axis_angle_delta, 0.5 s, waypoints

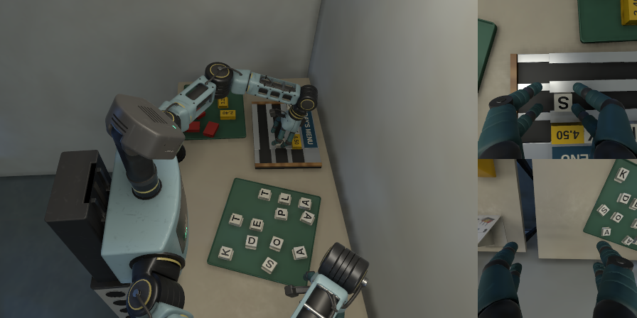R 426 -261 302, 0 0 -100, 0 100 0, 112, tips 19 -66 131, 19 66 131, -19 66 131, -19 -66 131. L 450 420 71, -37 4 -93, 9 100 0, 44, tips 19 30 131, 19 -30 131, -19 -30 131, -19 30 131. Base. Camera 225 -491 1162, 5 60 -80, 100 -8 0

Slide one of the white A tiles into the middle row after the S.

right position: 0.0 -0.1 0.0; rotation: 0.64 -0.77 0.02 0.1; thumb: 0.0 0.0 0.0; index: 0.0 0.0 0.0; middle: 0.0 0.0 0.0; ring: 0.0 0.0 0.0
left position: 3.0 -18.6 1.1; rotation: 0.01 0.01 -1.00 15.2; gripper: 4.5; thumb: 0.0 0.0 0.0; index: 0.0 -0.1 0.0; middle: 0.0 0.0 0.0; ring: 0.0 0.0 0.0
base: 0.0 0.0 0.0
